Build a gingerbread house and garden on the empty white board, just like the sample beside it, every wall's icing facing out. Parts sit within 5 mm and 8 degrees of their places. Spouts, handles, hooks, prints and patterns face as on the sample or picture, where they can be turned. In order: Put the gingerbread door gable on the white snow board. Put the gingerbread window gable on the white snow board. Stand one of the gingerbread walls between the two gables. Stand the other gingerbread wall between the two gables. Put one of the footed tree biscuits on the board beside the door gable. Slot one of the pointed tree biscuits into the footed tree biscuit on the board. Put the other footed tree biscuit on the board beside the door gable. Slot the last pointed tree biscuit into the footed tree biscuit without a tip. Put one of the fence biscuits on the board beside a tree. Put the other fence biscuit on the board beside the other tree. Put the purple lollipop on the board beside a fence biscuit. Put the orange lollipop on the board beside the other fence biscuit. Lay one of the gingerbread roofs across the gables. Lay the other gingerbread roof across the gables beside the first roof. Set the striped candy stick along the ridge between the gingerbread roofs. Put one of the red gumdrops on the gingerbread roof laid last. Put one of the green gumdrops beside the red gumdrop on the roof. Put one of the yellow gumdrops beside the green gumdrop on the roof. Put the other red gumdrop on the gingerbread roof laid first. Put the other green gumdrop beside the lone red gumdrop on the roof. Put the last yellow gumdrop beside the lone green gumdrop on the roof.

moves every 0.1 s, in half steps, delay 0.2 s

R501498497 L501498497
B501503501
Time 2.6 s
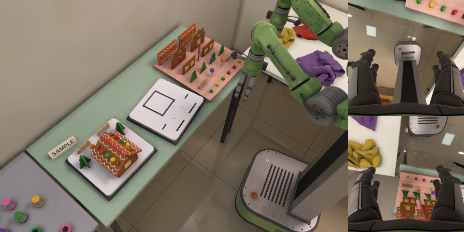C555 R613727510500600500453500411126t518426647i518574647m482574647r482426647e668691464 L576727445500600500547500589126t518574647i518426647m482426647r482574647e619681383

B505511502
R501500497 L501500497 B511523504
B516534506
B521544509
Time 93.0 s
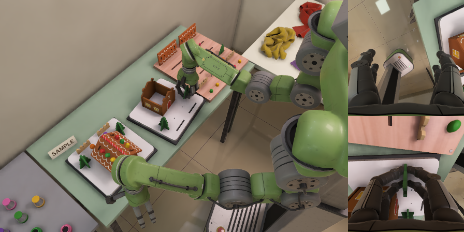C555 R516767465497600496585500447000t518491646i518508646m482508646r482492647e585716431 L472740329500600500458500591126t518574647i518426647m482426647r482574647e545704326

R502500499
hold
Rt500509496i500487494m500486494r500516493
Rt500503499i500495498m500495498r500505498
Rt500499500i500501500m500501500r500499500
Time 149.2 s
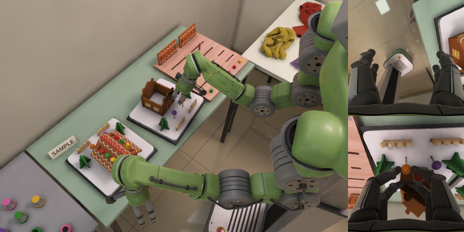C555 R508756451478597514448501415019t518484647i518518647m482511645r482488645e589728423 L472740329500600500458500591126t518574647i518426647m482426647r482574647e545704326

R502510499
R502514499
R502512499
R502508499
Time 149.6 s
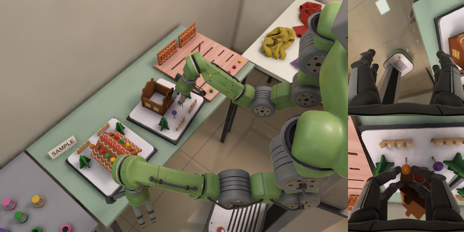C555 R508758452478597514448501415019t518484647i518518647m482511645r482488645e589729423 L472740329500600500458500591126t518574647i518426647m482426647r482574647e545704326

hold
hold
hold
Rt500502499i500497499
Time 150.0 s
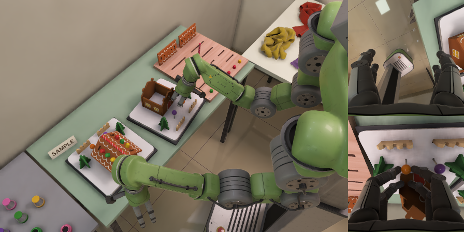C555 R508760452478597514448501415019t518484647i518518647m482511645r482488645e590729422 L472740329500600500458500591126t518574647i518426647m482426647r482574647e545704326

Rt500501500i500499500
Rt500499500i500501500m500501500r500499500
Rt500498500i500502500m500502500r500498500
Rt500497500i500503500m500503500r500497500
Rt500497500i500503500m500504500r500496500
Rt500492500i500508500m500511501r500489501
Rt500488499i500512499m500517501r500484501
Rt500484499i500516499m500521501r500480501
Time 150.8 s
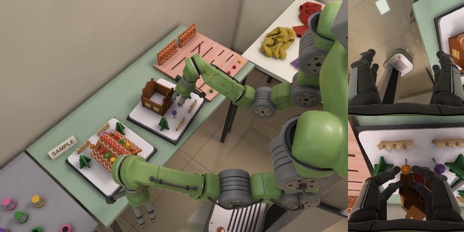C555 R508760452478597514448501415025t518480647i518521647m482514645r482486645e590729422 L472740329500600500458500591126t518574647i518426647m482426647r482574647e545704326

Rt500483500i500518500m500521501r500479501
Ri500512500
Rr500491500
Rm500504500
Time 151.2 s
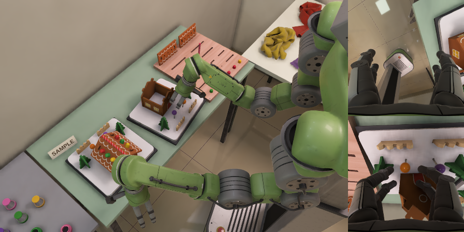C555 R508760452478597514448501415056t518464646i518536646m482534646r482467647e590729422 L472740329500600500458500591126t518574647i518426647m482426647r482574647e545704326

hold
R503494501
R504488500
R508476505
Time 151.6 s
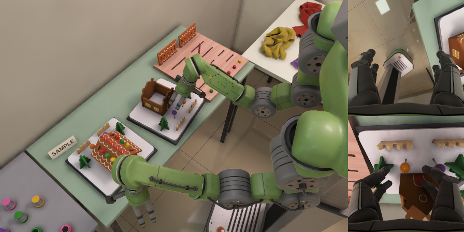C555 R508760452478597514448501415069t518458647i518543647m482542646r482458647e590729422 L472740329500600500458500591126t518574647i518426647m482426647r482574647e545704326

R517462517
R532448535
R547440553502500499500
R554442572508498497500
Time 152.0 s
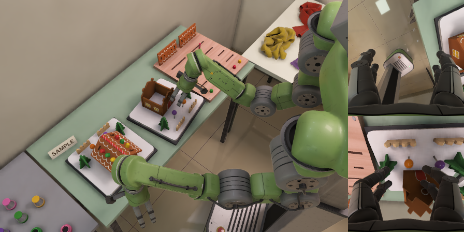C555 R510754454478596514448500415069t518458647i518543647m482542646r482458647e590728423 L472740329500600500458500591126t518574647i518426647m482426647r482574647e545704326

R551454586518494496500
R536472598532490495500
R517488605550486490500
R507492611564482487500
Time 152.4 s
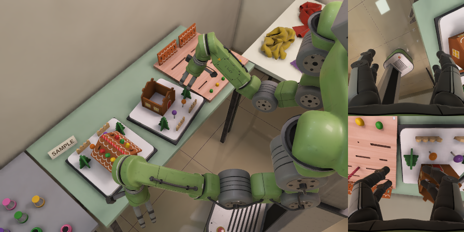C555 R520743469479595521450508414069t518458647i518543647m482542646r482458647e592724426 L472740329500600500458500591126t518574647i518426647m482426647r482574647e545704326

R504488616570478483500
R507478619572478480500
R516466620573478477500
R525456614573480473500
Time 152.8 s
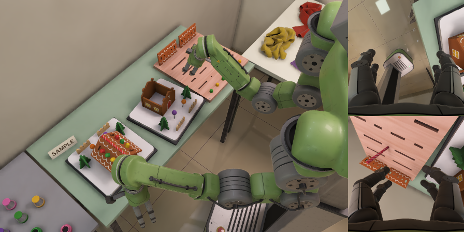C555 R522741493483581556465548420069t518458647i518543647m482542646r482458647e593727426 L472740329500600500458500591126t518574647i518426647m482426647r482574647e545704326

R530448610572480469500
R534444603569480466500
R535444596565480461500
R533450584561480458500
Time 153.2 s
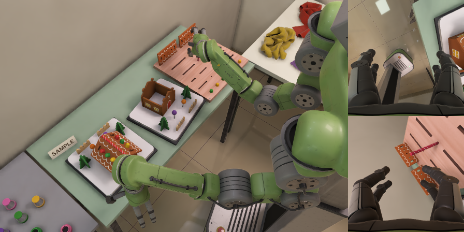C555 R527731518485549586488585449069t518458647i518543647m482542646r482458647e596730426 L472740329500600500458500591126t518574647i518426647m482426647r482574647e545704326

R530456574556480456500
R526466565550482456500
R521472558545482456500
R514482550541482455500
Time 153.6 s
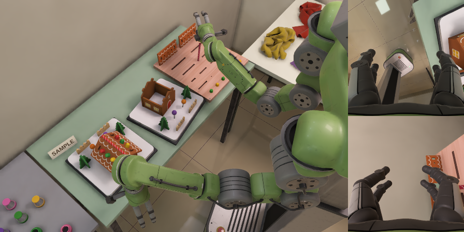C555 R533722533483520597517597483069t518458647i518543647m482542646r482458647e600733426 L472740329500600500458500591126t518574647i518426647m482426647r482574647e545704326

R510494543535484455500
R507504536531484457500
R504510533527484458500
R500518530523482459500
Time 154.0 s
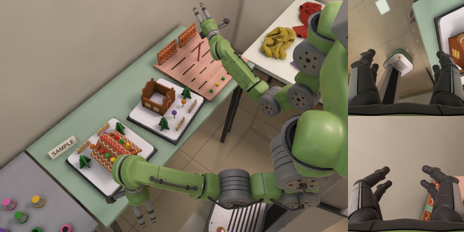C555 R536717545473498596550585516069t518458647i518543647m482542646r482458647e602734427 L472740330500600500458500591126t518574647i518426647m482426647r482574647e545704326

R499526526522482460500
R496534523520482461500
R492542520515480460500
R492546518513480461500
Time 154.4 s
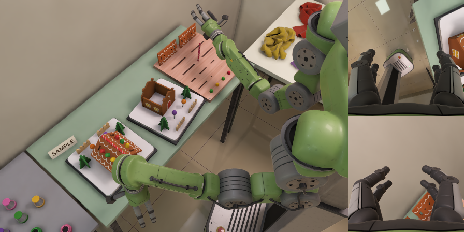C555 R535722551460492591569563536069t518458647i518543647m482542646r482458647e602733430 L472740330500600500458500591126t518574647i518426647m482426647r482574647e545704326

R494552513513480461500
R493560511511478462500
R493568509510476462500
R491574505510474462500
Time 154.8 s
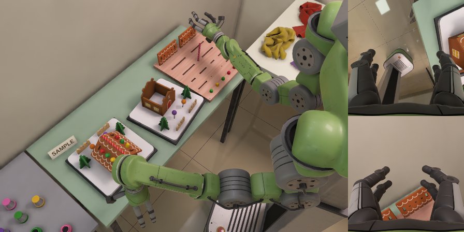C555 R533732555446496584577537552069t518458647i518543647m482542646r482458647e602725434 L472740330500600500458500591126t518574647i518426647m482426647r482574647e545704326

R492584501507472461500
R494584500505474462500
R492578501503476467500
R488562502502480476500
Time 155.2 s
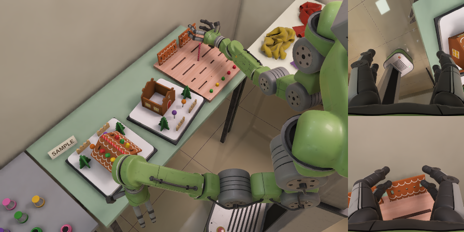C555 R530748556432508573573513567069t518458647i518543647m482542646r482458647e601719441 L472740330500600500458500591126t518574647i518426647m482426647r482574647e545704326

R488544507503484484500
R489526506501490491500
R491512505
R495502504499500498500
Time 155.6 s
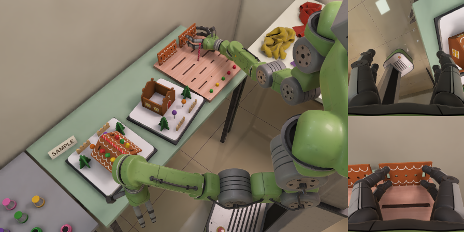C555 R528761557425517564565500576069t518458647i518543647m482542646r482458647e599719450 L472740330500600500458500591126t518574647i518426647m482426647r482574647e545704326

R498498501
hold
hold
hold
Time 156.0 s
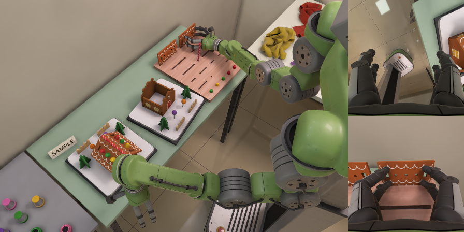C555 R527762558425518563564500577069t518458647i518543647m482542646r482458647e598718452 L472740330500600500458500591126t518574647i518426647m482426647r482574647e545704326

Rt500496500i500503500m500503500r500497500
Rt500481500i500518500m500519500r500481500
Rt500460493i500540494m500540494r500460494
Rt500451484i500552485m500550486r500448485
Rt500460481i500544482m500544482r500456482
Ri500526485m500526485r500474485
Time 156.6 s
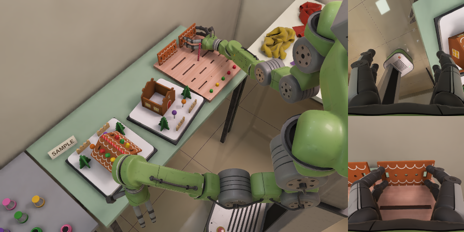C555 R527762558425518563564500577103t518439647i518559647m482559647r482441647e598718452 L472740330500600500458500591126t518574647i518426647m482426647r482574647e545704326

Rt500492494
Rt500495495i500503497
Rt500498497
hold
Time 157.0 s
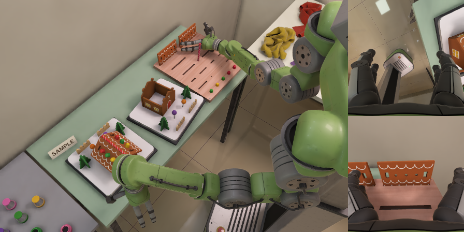C555 R527762558425518563564500577126t518401630i518601630m482601630r482399630e598718452 L472740330500600500458500591126t518574647i518426647m482426647r482574647e545704326

R500498500t500504503i500494504m500494504r500507504
R498498501t500511509i500488508m500488508r500513508
R496500501t500512510i500487508m500487509r500513508
R495500504t500512509i500488507m500488507r500512508
R493500505501500502500t500505504i500491506m500491505r500509506
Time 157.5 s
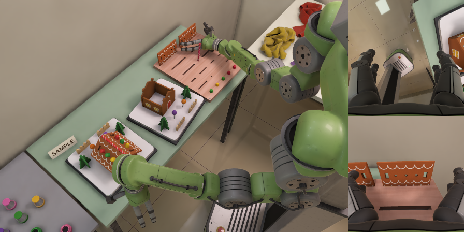C555 R526762558425518563564500577126t518404631i518597632m482597632r482403632e598718452 L472740330500600500458500591126t518574647i518426647m482426647r482574647e545704326

R492500507t500504503m500494504r500505504
R492502507t500499499i500499500m500499500r500501500
R491500510t500504502i500494502m500494503r500506503
R488502509t500502502i500499501m500499501r500501501
